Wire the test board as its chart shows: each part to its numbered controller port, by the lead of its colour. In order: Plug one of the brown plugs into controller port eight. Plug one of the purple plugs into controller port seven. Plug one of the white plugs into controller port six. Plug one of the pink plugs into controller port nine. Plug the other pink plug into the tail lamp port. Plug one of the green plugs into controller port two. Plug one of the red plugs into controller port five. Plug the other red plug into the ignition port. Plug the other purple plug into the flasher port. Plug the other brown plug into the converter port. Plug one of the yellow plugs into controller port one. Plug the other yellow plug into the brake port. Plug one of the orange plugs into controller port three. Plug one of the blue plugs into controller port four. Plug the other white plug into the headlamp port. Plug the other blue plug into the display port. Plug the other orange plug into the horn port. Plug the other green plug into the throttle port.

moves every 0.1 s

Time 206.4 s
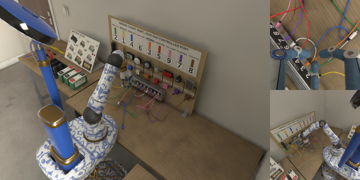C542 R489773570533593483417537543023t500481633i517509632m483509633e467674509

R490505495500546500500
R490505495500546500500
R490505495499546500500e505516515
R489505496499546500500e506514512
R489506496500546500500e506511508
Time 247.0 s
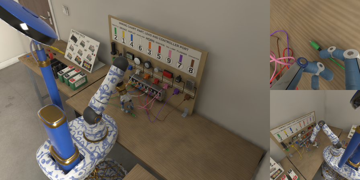C542 R493800529541584464437555556029t500528602i517510632m483510633e476679509

R504513489
R501512495t500500499
R500510499t500500498
R500506500t500500499
R500503500
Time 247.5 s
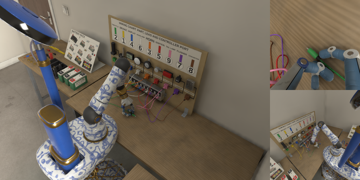C542 R494806526540584463438554557029t500528601i517510632m483510633e478682511

hold
Rt500500501
R500500500
Rt500500501
hold
Ri491495502m508495502
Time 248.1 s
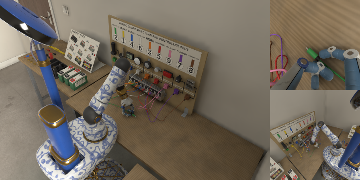C542 R494806526540584463438554557029t500528602i517510632m483510633e478682511

Rt500500499i491495500m509494500
Ri489494498m511494498
Ri488493494m512493494
Ri487493493m513494493
Ri487495492m513495492
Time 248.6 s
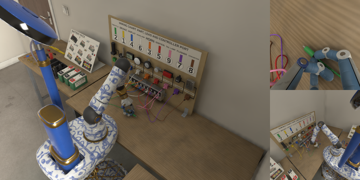C542 R494806526540584463438554557015t500528601i509502634m491502634e478682511

Rt500500501
Rm513499492
Ri487499492
hold
hold
R495499504
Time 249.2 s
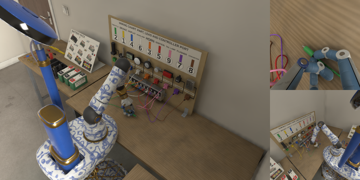C542 R493806526540584463438554557015t500528602i509501634m491501634e478682511

R490499509e499503505
R485499514e497504508
R483498515e494504509
R485496513e494502507
R490492509
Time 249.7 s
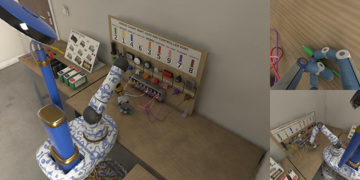C542 R486805533540584463438554557015t500529602i509501634m491501634e476684514

R495483505
R497471502501499499500
R498458502502495499500
R497449504503490498500
R496446509503487498500
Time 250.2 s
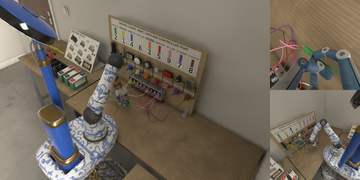C542 R485785536545584471433553552015t500528602i509501634m491501634e469672505

R493446514504486497500
R489449520505485497500
R486453526505484498500e475481472
R483458532506482498500e480487479
R481463536506481498500
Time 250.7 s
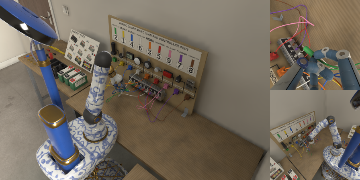C542 R479762548553584491424552538015t500529602i509501634m491501634e454659490

R478469541507481499500
R476475544507480500500
R474479546508479500500
R473483547508479500500
R472488549509479501500
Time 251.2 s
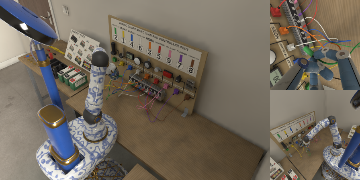C542 R465748574551582524414550512015t500528602i509501634m491501634e450658489

R473492550509478502500
R473494550508478503500
R472494550508478503500
R472496550508479503500e515513521
R472497550508480504500
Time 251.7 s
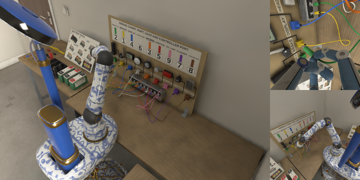C542 R450745602533579551413546485015t500529602i509501634m491501634e455663498

R473500550507480505500
R472502550506480504500
R473510548506482504500
R476519545506483505500
R489533535505484505500
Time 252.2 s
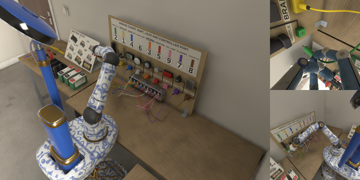C542 R437750627508576565418542461015t500528602i509501634m491501634e462675514

R503543526504486505500e523532522
R512538524504489504500e523532518
R515525525503493503500e518531516
R513514520e511523512
R510508514
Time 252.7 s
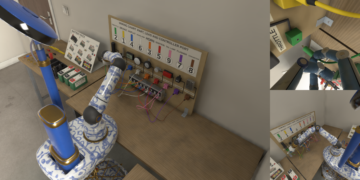C542 R442763638496573568422540452015t500529602i508501634m491501634e471691524

R505504507
hold
hold
hold
hold
R503500503499499500500
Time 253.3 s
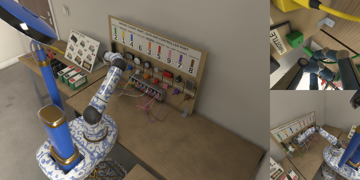C542 R443764640496573568422540452015t500528602i508501634m491501634e471692525

R506501505499498500500
R507502506
R505500506
R503500504
R503499504
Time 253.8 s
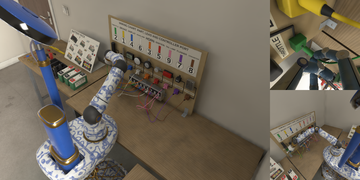C542 R445765642495574567423540450015t500529602i508501634m491501634e473696526

R503499503
hold
hold
R503498501501501499500
R504497501
